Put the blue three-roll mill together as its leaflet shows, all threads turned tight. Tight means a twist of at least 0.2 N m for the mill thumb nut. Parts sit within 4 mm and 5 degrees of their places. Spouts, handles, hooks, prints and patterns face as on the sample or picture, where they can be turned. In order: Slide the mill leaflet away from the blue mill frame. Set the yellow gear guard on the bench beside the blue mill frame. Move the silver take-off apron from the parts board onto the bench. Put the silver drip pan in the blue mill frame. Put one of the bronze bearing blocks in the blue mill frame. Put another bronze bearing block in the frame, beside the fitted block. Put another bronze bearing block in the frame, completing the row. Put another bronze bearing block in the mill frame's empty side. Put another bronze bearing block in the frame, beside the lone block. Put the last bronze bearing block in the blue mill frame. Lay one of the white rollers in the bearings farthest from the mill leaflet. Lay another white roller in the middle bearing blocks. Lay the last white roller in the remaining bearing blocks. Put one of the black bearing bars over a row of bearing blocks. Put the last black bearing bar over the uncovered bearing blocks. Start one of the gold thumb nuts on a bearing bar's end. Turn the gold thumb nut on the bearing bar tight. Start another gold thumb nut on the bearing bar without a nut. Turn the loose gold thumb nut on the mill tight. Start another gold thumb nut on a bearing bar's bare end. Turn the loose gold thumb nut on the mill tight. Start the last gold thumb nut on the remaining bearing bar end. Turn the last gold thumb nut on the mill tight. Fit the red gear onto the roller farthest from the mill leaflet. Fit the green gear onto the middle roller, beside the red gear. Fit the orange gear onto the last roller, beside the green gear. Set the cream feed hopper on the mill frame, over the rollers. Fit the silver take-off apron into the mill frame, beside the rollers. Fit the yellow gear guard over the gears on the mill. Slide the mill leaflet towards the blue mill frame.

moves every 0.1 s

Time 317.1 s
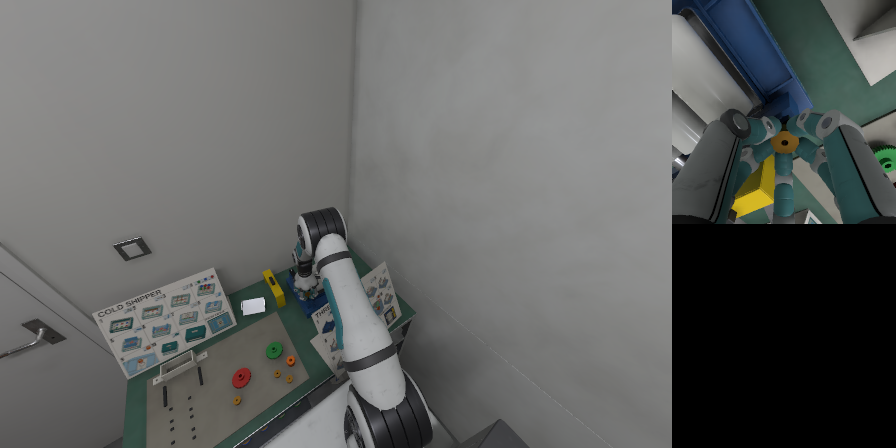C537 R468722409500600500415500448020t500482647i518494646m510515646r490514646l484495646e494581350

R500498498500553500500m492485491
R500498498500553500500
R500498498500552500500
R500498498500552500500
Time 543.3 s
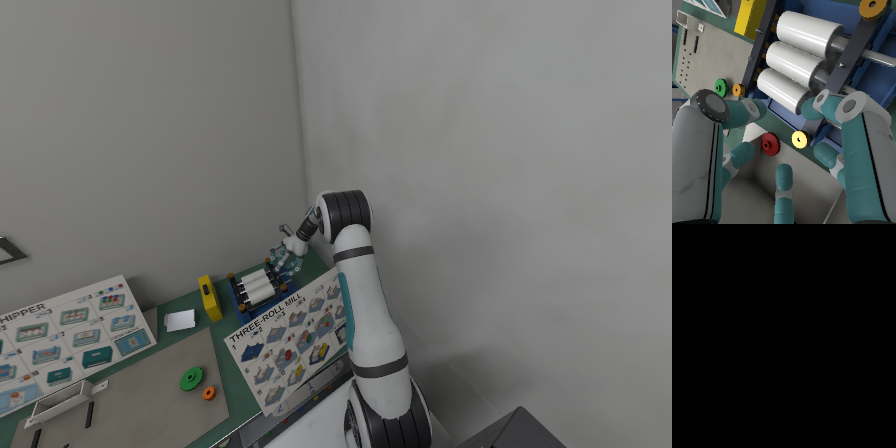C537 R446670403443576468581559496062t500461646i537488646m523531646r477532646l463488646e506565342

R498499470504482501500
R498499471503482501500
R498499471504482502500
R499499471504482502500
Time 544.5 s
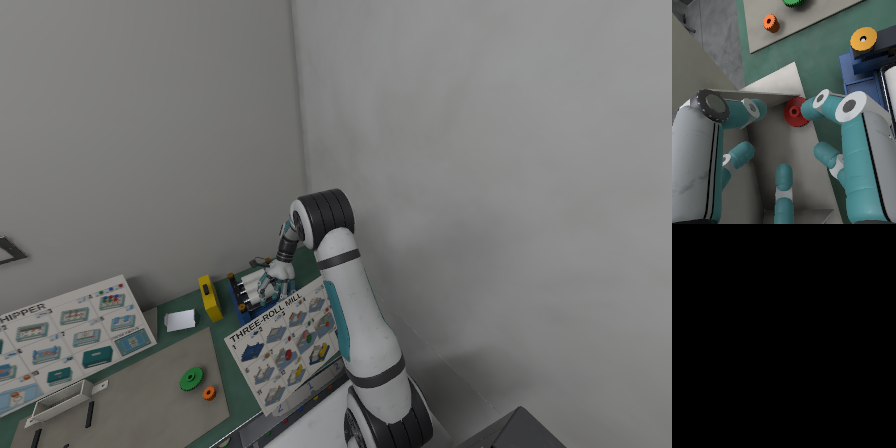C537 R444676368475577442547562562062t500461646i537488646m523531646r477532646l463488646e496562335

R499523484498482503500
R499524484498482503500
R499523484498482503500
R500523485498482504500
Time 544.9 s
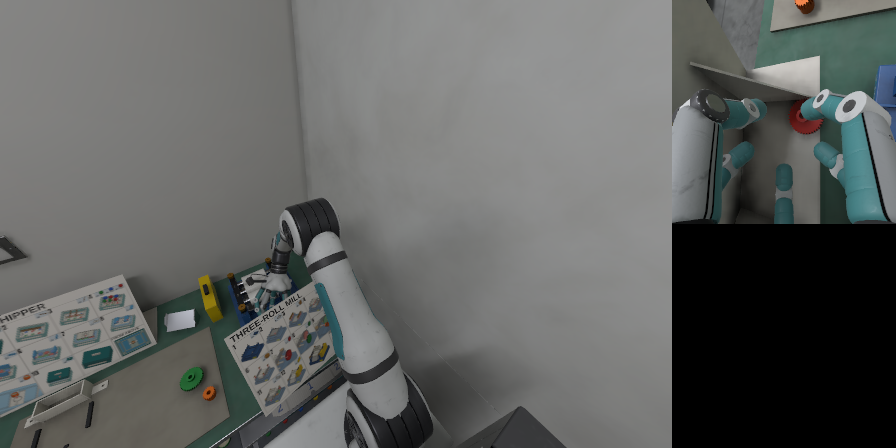C537 R444687361489574434525566571062t500461646i537488646m523531646r477532646l463488646e489569339

R499523485498482504500
R499523484497482504500
R499522484497483504500
R499521486497484504500
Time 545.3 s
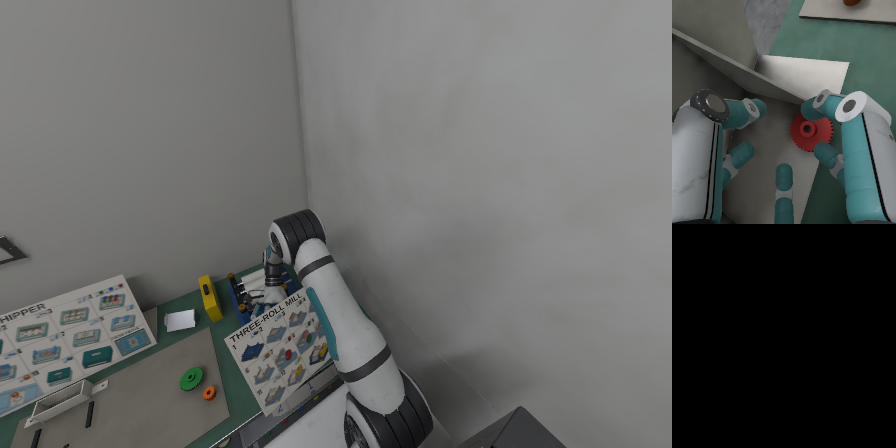C537 R444698354503571430501570571062t500461646i537488646m523531646r477532646l463488646e482578341

R500518488497486503500
R500512491498490502500
R501507494499494501500
R501503497499497501500
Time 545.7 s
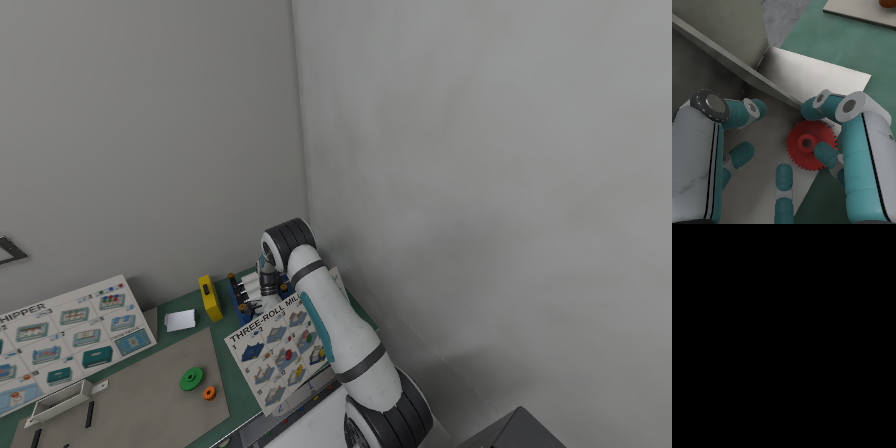C537 R444704350513569429488572568062t500461646i537488646m523531646r477532646l463488646e477584342

hold
hold
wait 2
R502499500
R502499501
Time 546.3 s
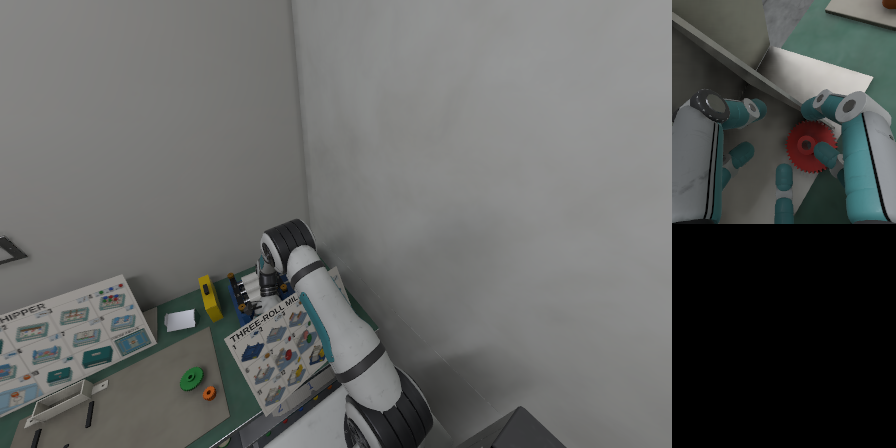C537 R444704350513569428487573567062t500461646i537488646m523531646r477532646l463488646e477584342

hold
hold
hold
R501494500501500500500
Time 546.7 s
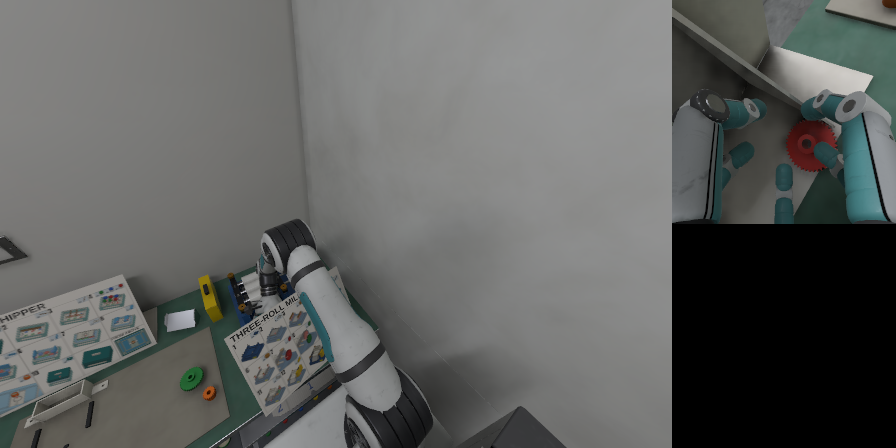C537 R444704350513569428487573567062t500461646i537488646m523531646r477532646l463488646e477584342

R500488501502501501500
R498477503504501502500
R496467504505501502500
R494459505506502503500
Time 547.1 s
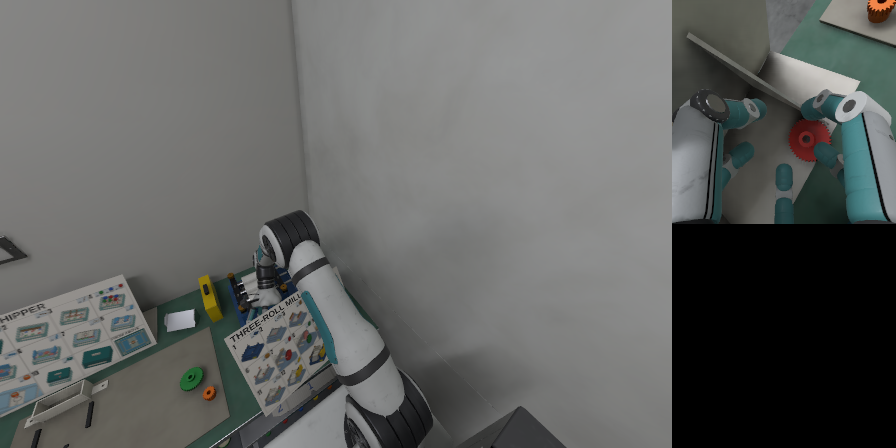C537 R442693352510574433486568572062t500461646i537488646m523531646r477532646l463488646e479576338

R494454507507503504500
R494452507508503504500
R494453507507502503500
R494458506506502502500
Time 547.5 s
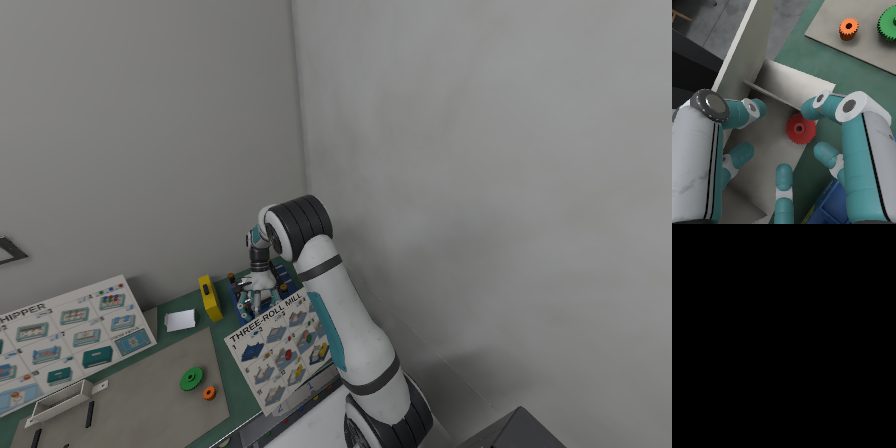C537 R438672355503581442486558580062t500461646i537488646m523531646r477532646l463488646e486561329

R496465505505502502500
R498475503504501502500
R499484502
R500492501501500501500
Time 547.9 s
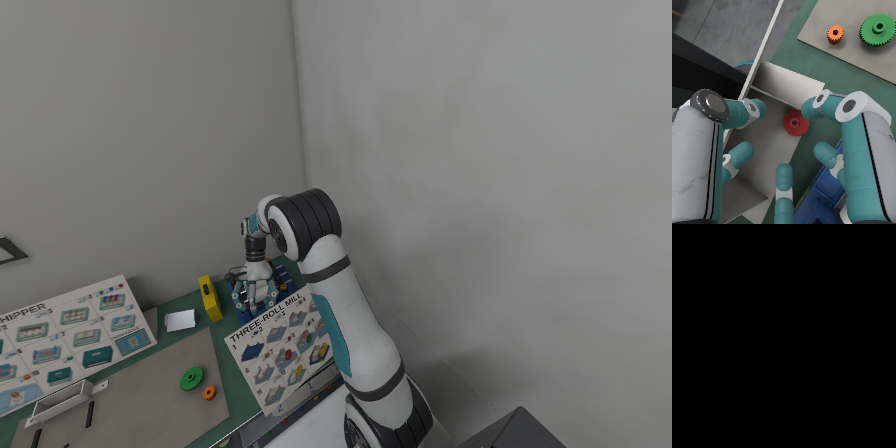C537 R437663357501584446486554583062t500461646i537488646m523531646r477532646l463488646e490555324

hold
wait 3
Rt500497501i504499502m502502501r499502501l495499502
Rt500485504i519494504m509512504r491511504l481494504
Rt500471504i543486501m517523504r484522504l457486501
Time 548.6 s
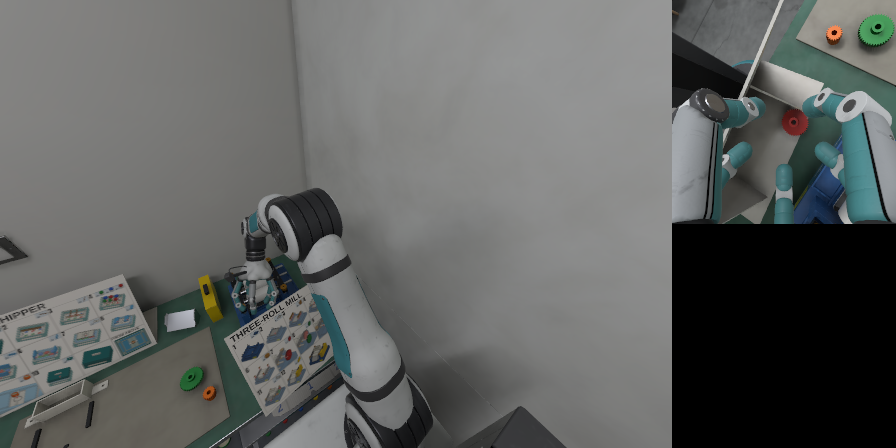C537 R437663357500584446485553583070t500457648i542486648m525534648r475535647l458487648e490555323

Rt500459501i564480487m525534501r475534501l437479487
Rt500466497i557482480m522531497r478531497l443481480
hold
Rt500488497i516495488l488496492
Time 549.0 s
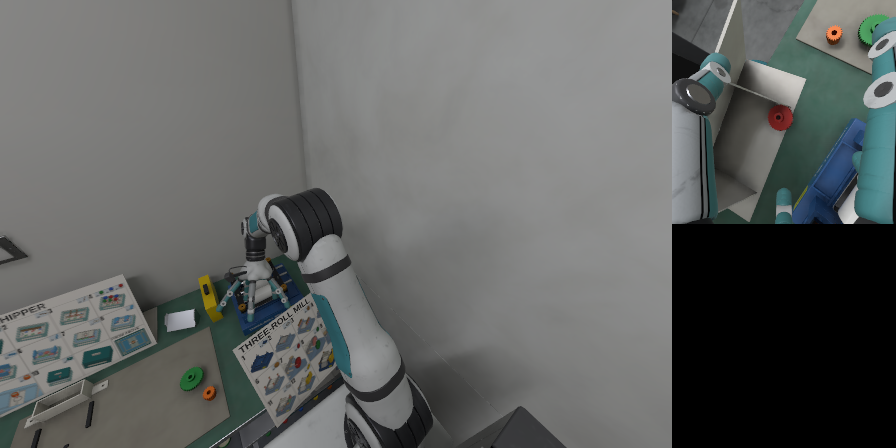C537 R437663357500584446485553583155t500415648i607466635m551570648r450570648l395466635e490555323

Rl492497494
Rt500497499
Rt500501500i501499499
R501499501500501500500t500505500m498498500r501498500
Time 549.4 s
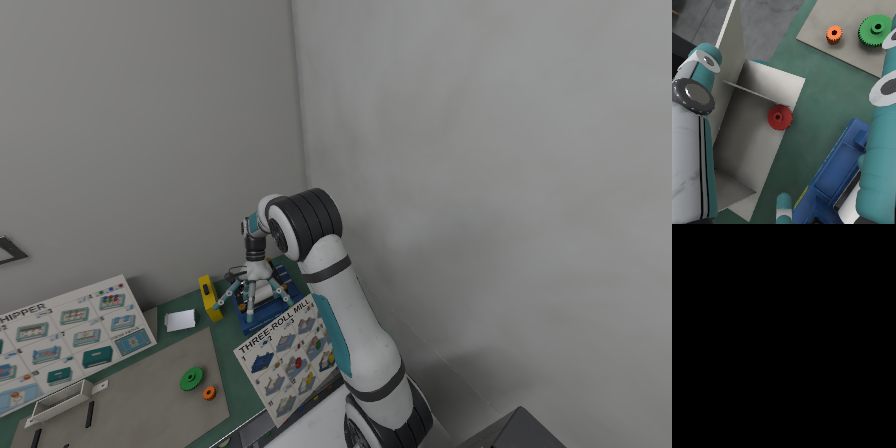C537 R437663357500584446485553583158t500410647i612464630m552572647r448572647l388463630e490555323

R502498503501502500500t500508500m496495500r504495500
R503496506503503501500t500510500m495492500r505492500
R503493510504504501500t500510499m494492499r506491499
R503491513506505502500t500509499m494492499r506492499
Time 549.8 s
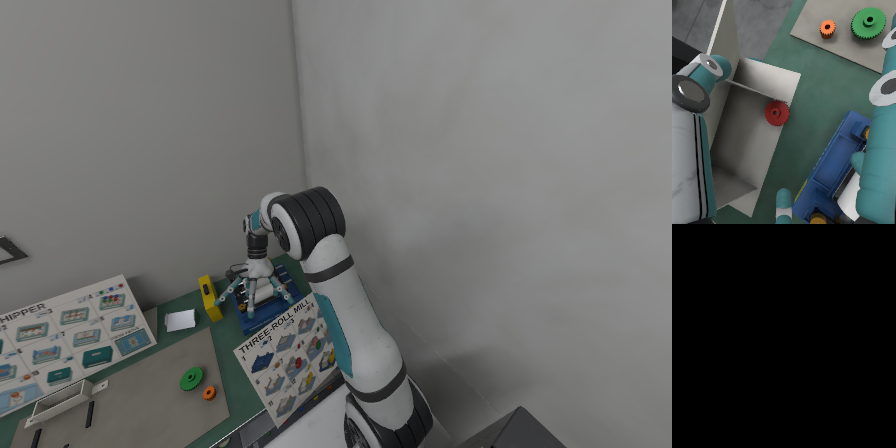C537 R437661360497586449489550586143t500421647i612463629m547564647r453564647l387463629e492554323

R502490516507506502500t500507500m494492500r506492500
R501489516507505503500t500505500m494492500r506492500
R499489515507502504500t500505500m494491500r507491500
R497491514507500505500t500506500m494491500r507491500
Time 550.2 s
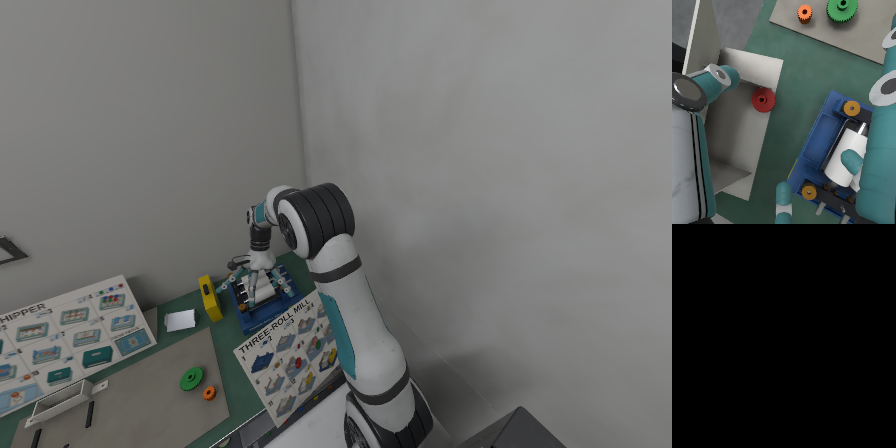C537 R436657367490591459493540591121t500429647i612463629m539555647r461554647l387463629e495551320

R494494514508497505500t500507500m494491500r507491500
R493499513508495505500t500508500m493491500r507491500
R493505509506495504500t500508500m493491500r507490500
R496510503503495502500t500508500m493490500r507490500
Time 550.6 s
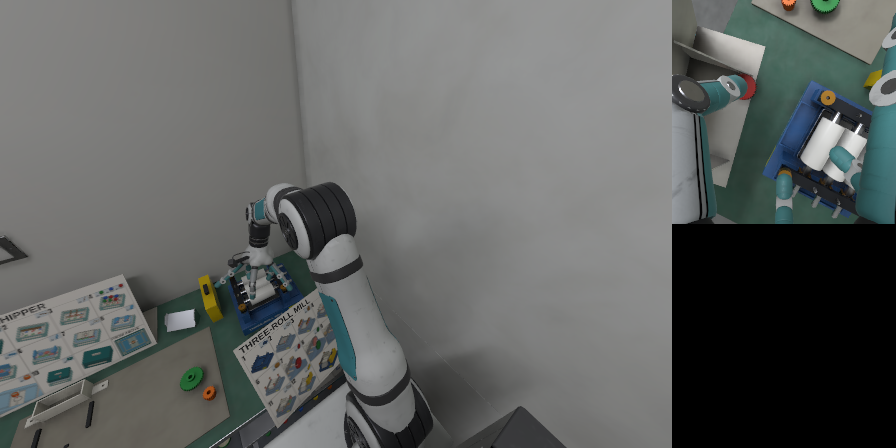C537 R433657373486594468485530594097t500438646i612463629m532544647r469544647l387463629e495551320

R499514499500496500500t500508500m493490500r507490500
R501517496498497498500t500509500m493490500r506491500
R502518494498497497500t500510500m497496500r503496500
R502517492497497498500t500510500m497496500r502497500
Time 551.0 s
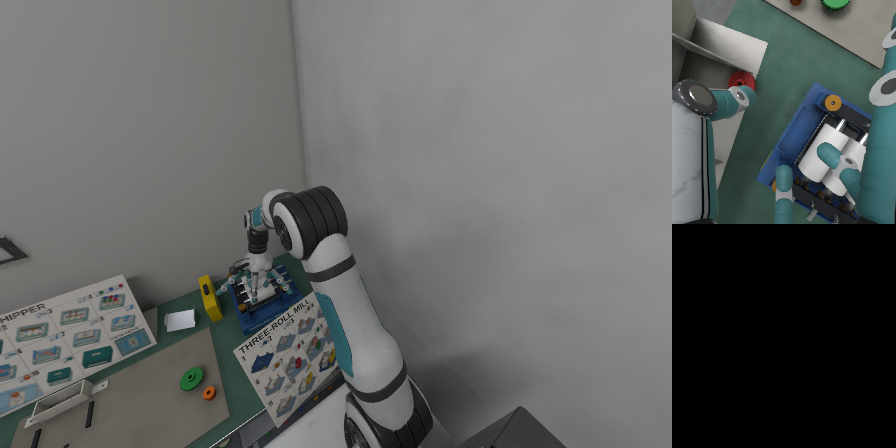C537 R432665371490593466480532593073t500449647i612463629m524534647r476534647l387463629e492554323

R503517491497497498500t500511500r501498500
R504517491497497497500t500502499m498497499r502497499
R504517491496497497500t500509497i498501502m494491497r506491497l503501503
R504516491496498497500t500502500i500500499m500500499r500499500l499500500
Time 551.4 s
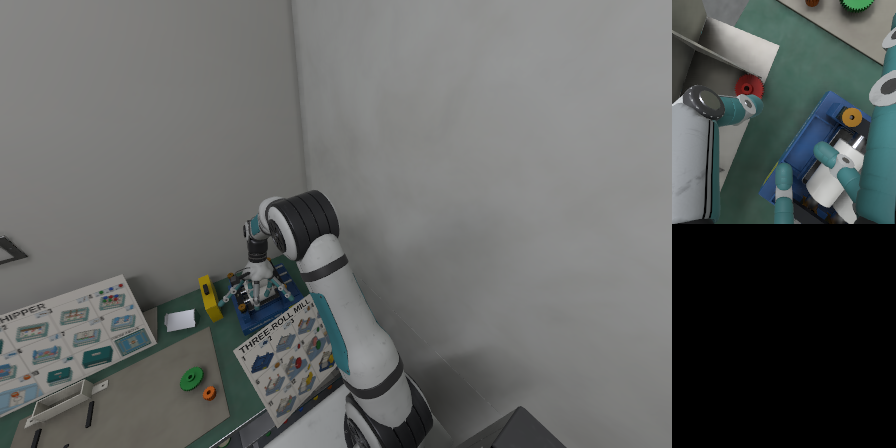C537 R433672368495592461478537590065t500456646i612463629m523531646r477531646l387463629e488558326

R504516491497498497500t500503501m501502501r499502501
R504517490497497498500t500500501i501500499m501501501r499501501l499500499
R505516490496497498500t500501501i502500499m501502501r499502501
R505516490496498497500m501501500
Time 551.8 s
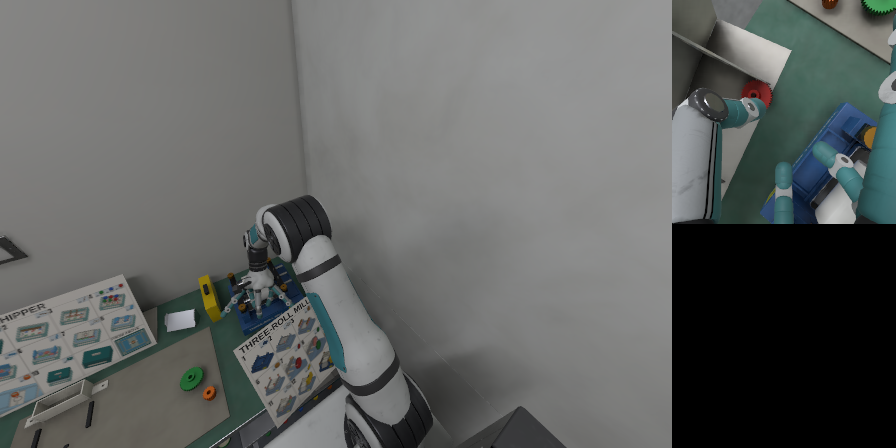C537 R435681363501589455475544587060t500460646i613463629m522530646r478530646l389464630e485562329

R505516491497498497500l498499498
R505516490497497497500
R505515490497497497500
R506515489496498497500l499500499
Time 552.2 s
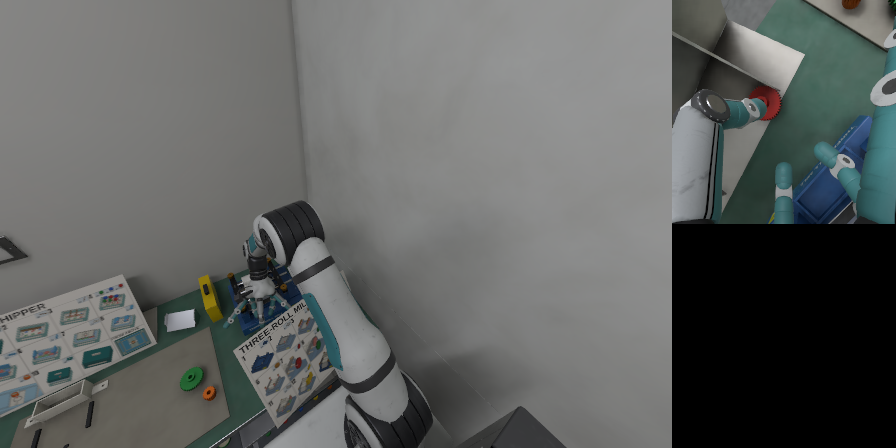C537 R437688359507587451474549583062t500461647i613464629m523532646r477531647l387463629e482566331

R506515489496498498500
R506515489496497498500
R507515490497497497500
R507515489497498497500
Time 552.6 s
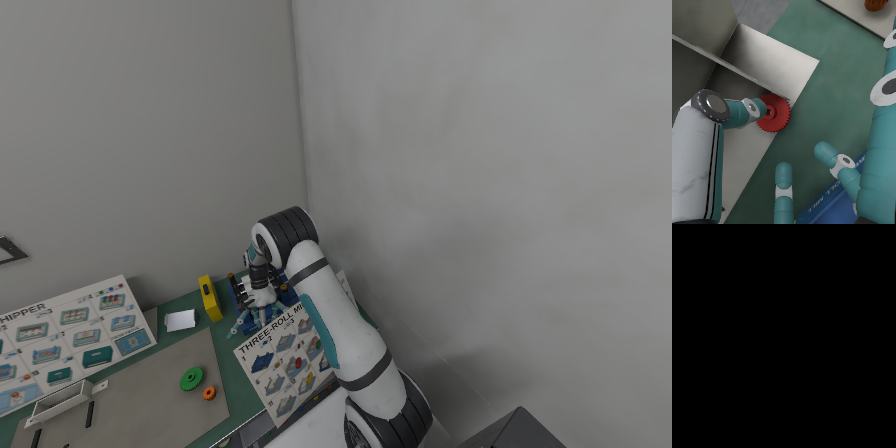C537 R440695354513583446473555579062t500461647i613464629m523532646r477531647l387463629e479571333

R507515489496498497500
R507515489496497497500
R507514489497497498500
R507513489497498498500
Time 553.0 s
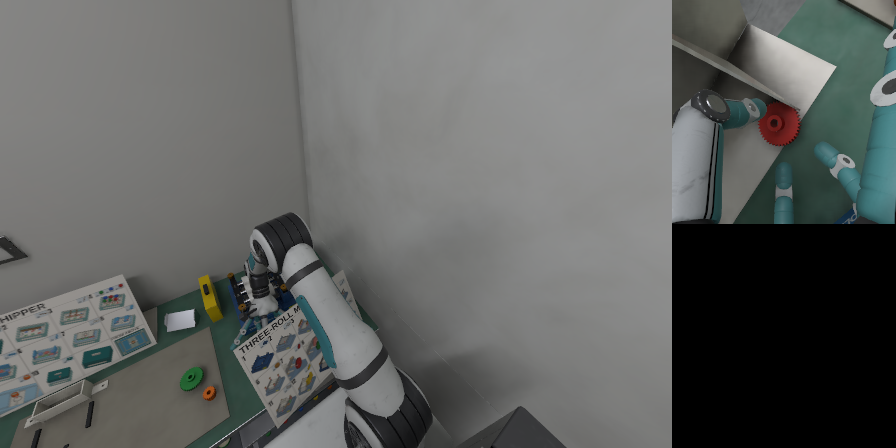C537 R442702349519580443473560575062t500461647i613464629m523532646r477531647l387463629e476575335

R507512490497498498500
R506509492497498498500
R504505494
R503503497499500499500
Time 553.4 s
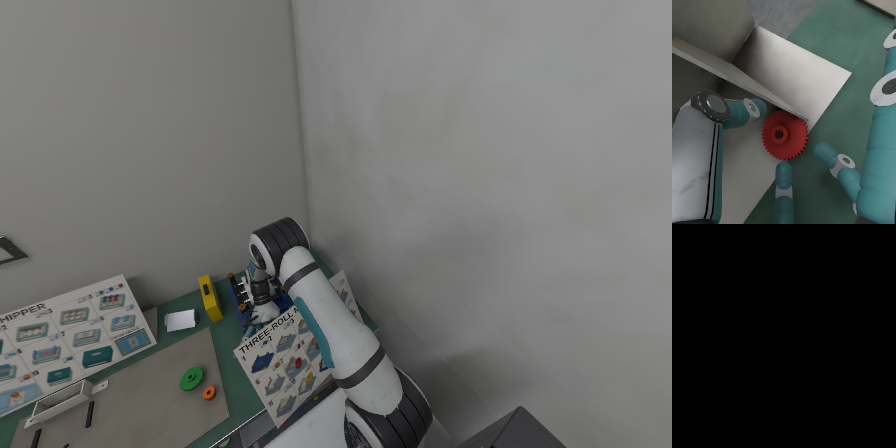C537 R445706345522577440473564572062t500461647i613464629m523532646r477531647l387463629e474579336

hold
hold
hold
R503499499
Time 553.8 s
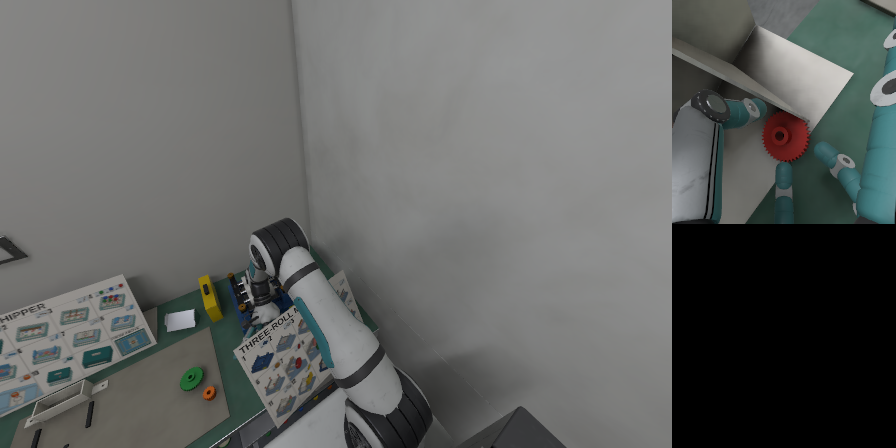C537 R445707345523576440474565572062t500461647i613464629m523532646r477531647l387463629e474579336

R505499498
R509499496500499500500
R512500493500498500500
R514502489500497501500
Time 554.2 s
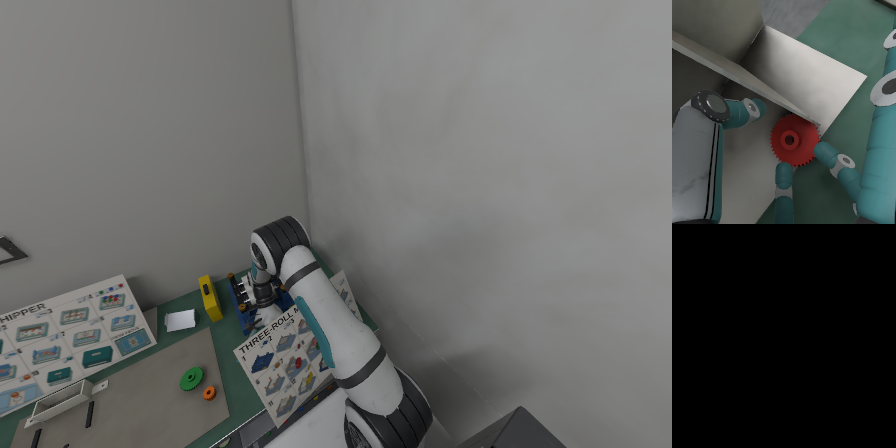C537 R449707343524576440472565571062t500461647i613464629m523532646r477531647l387463629e474578335

R514504487501497501500
R512508488501498500500
R508511491500498500500
R505512495
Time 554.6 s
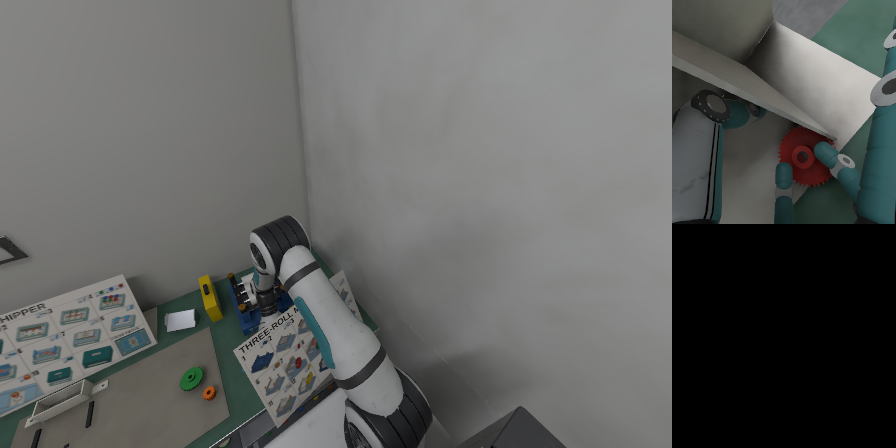C537 R453711338526577441469564570062t500461647i613464629m523532646r477531647l387463629e474577335

R502511498
R501508499
R501504500t500502500m499499500r501498500
R501501501t500506500m497497501r504496500
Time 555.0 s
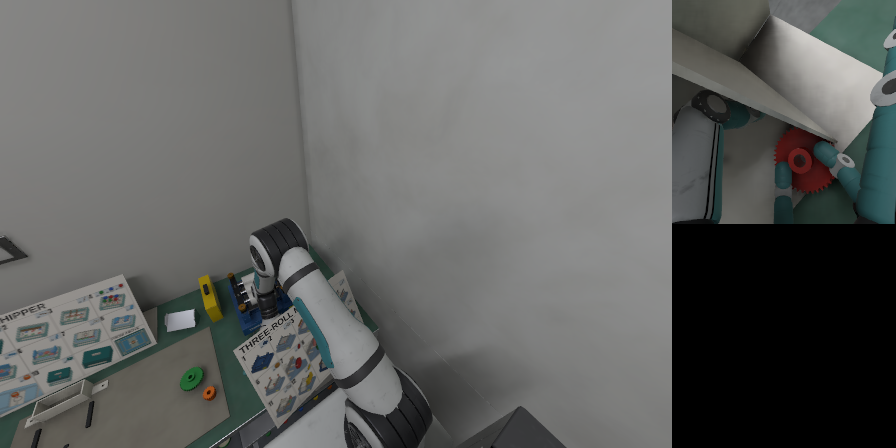C537 R453715338526577441469564570059t500462647i613464629m523530646r478529647l387463629e473580336

R500502501t500509500m495495501r506494500
R500502502t500511500m494493501r507492500
R501502502t500511500m493492500r503496500
R501502502t500511500m493491500r499502500
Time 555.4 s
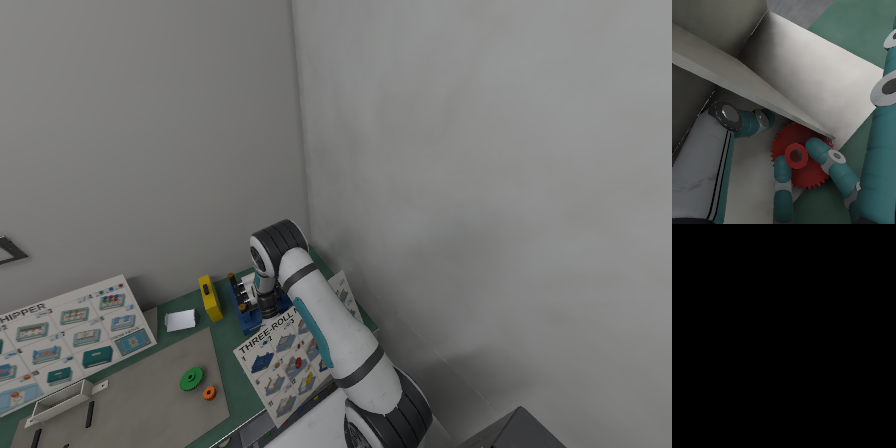C537 R452715339526577441469564570041t500473647i613464629m519523647r482523647l387463629e473581336

R500501502t500504499m498500499r502499499
R500501502t500501498i498500501m497499498r505498499l503501502
Rt500500498i496501504r506497499l506502505
R501501501t500500499i494501505l506502505
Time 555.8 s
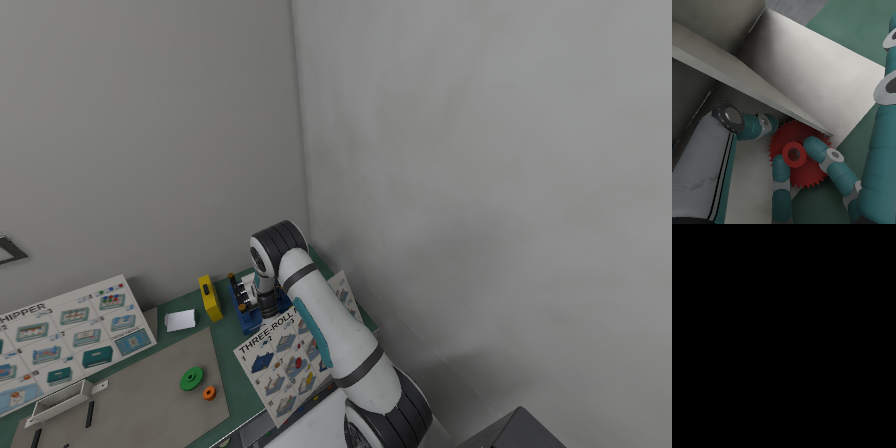C537 R452716340526577441469564570034t500478645i611464631m518519646r482519646l391465632e473582337

Ri494502505m496500499l506502504
R501500500i494502505r504500499l506502504
Ri494502504l505502504
R501499500i495502504
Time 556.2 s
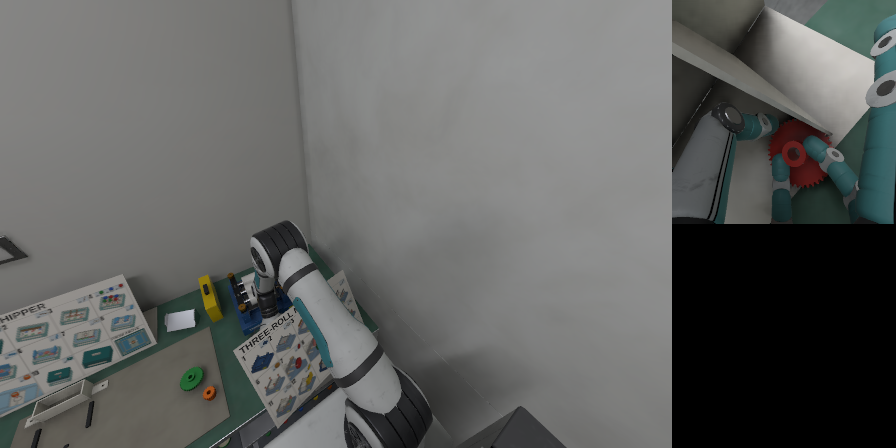C537 R452716340526577441469564570033t500478645i603466637m518519646r482519646l397467637e473582337

R502497500i496501503l502501502
R502494501i496501503l504501503
R501490503i498501501l505501503
R498486506
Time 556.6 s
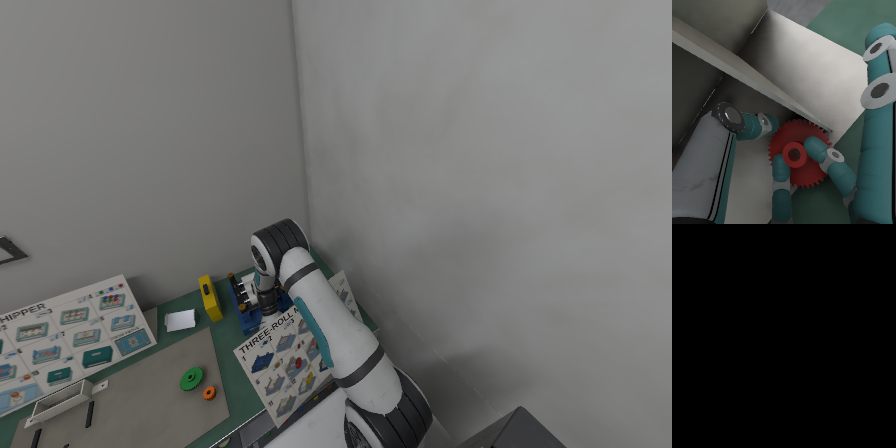C537 R452713341526577441469564570034t500478645i599468640m518520646r482519646l401468640e473580337

R497484508i499500500
R496484509i498500501
R495485509
R497489507
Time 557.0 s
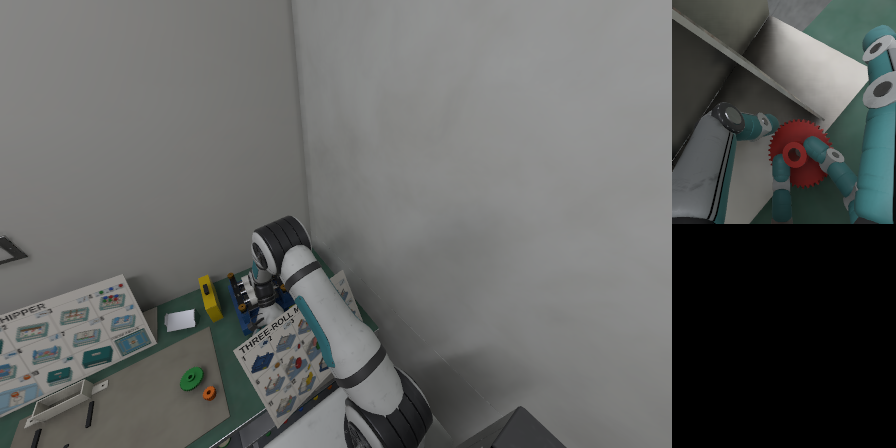C537 R449707345526577441469564570034t500478645i598468641m518520646r482519646l403468640e475578336

R499493504
hold
R501498500
hold
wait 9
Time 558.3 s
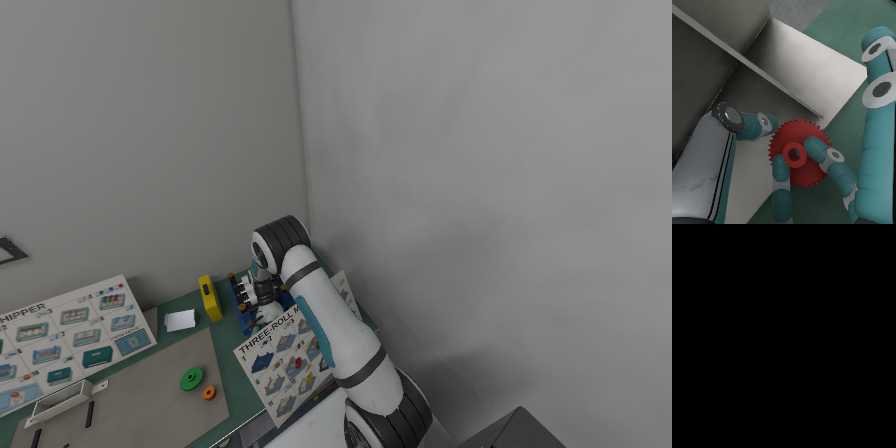C537 R449706346526577441469564570034t500478645i597468641m518520646r482519646l403468640e475578336

R500496500501498501500
R498492500501496502500
R496486500502492503500
R494480500504488503500
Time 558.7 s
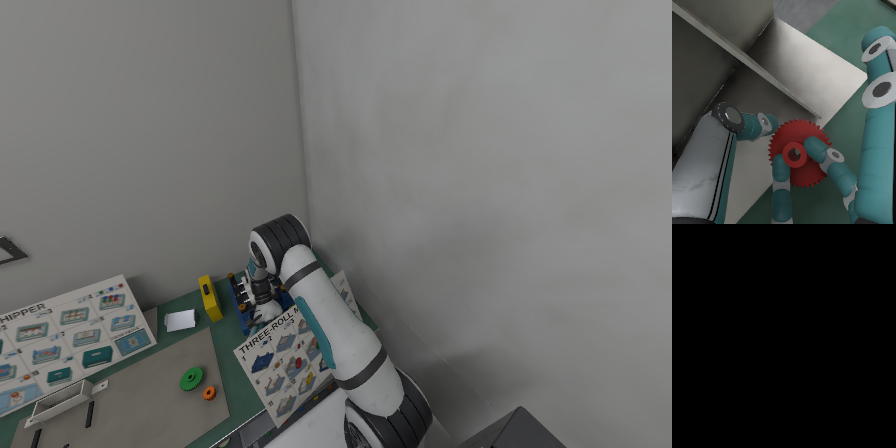C537 R448703346527578444463562569034t500478645i597468641m518520646r482519646l403468640e475575333

R492475499505485504500
R492473500505484505500
R491472500504483505500
R491472500504483504500
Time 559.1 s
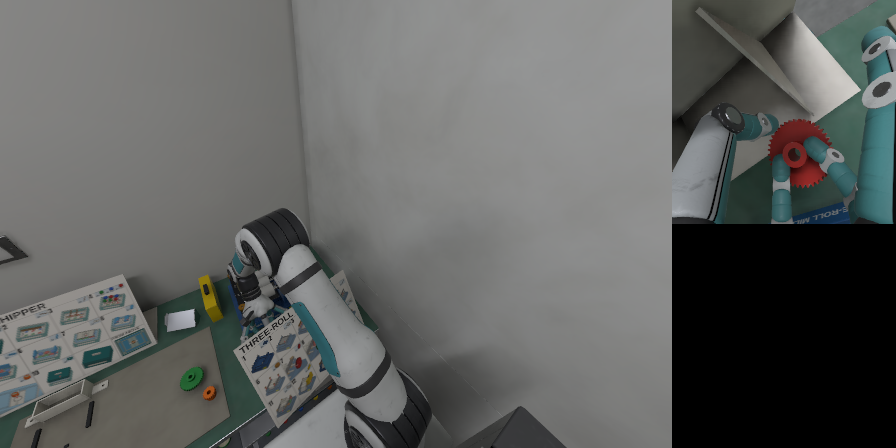C537 R444692347534584458443554562034t500478645i597468641m518520646r482519646l403468640e475566325

R491472500505483504500
R491472500505483504500
R490472500505484504500
R489474500504484504500
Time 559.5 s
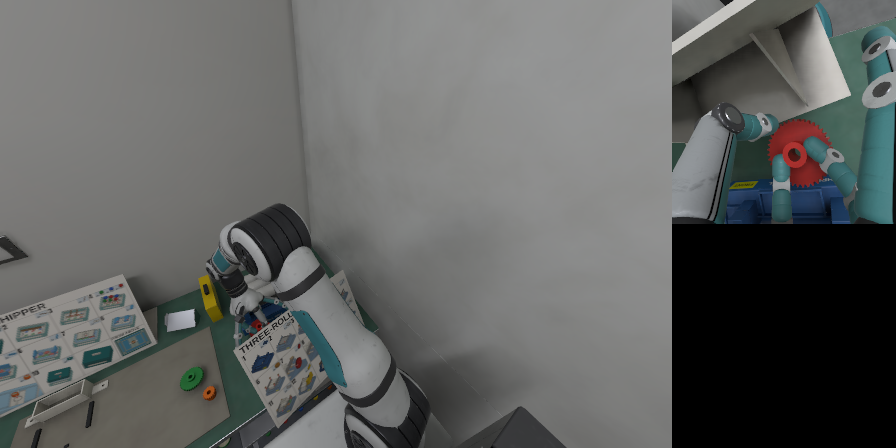C537 R439680347537589474425545548034t500478645i597468641m518520646r482519646l403468640e478558316

R486480501504483503500
R482486502504483502500
R477492502504482502500
R474497502504482501500
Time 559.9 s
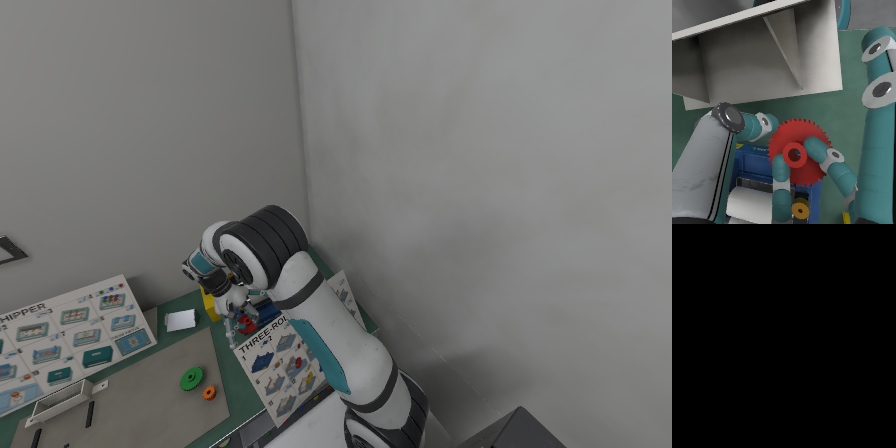C537 R431673349538592490413540528034t500478645i597468641m518520646r482519646l403468640e476556310

R473499502503483501500
R473500502503483501500
R474502502503482500500
R475506502503482499500
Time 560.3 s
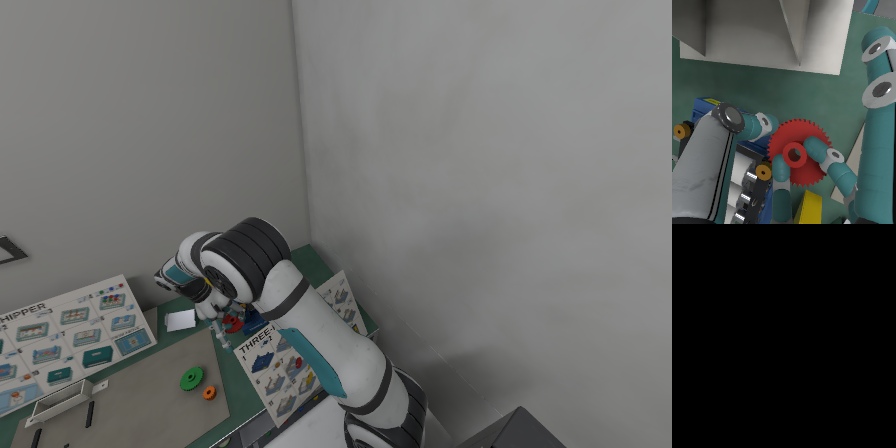C537 R418674350539592505408539506034t500478645i597468641m518520646r482519646l403468640e470561308

R480513502503483497500
R485520501502484495500
R488526500501484494500
R489529500500483494500
